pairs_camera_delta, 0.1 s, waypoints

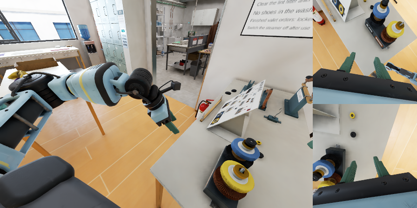R 561 146 345, -2 81 58, 93 23 -29, 49. L 69 78 404, 56 66 49, 1 59 -81, 54. Base. Camera 1329, 0 -80 -60

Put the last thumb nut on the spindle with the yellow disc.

R: position x=+11 y=+2 z=+9 rotation rx=+1.2 ry=-17.3 rz=-13.3 | L: position x=+0 y=+0 z=+0 | base forward=+0 left=+0 turn_left=+0.0
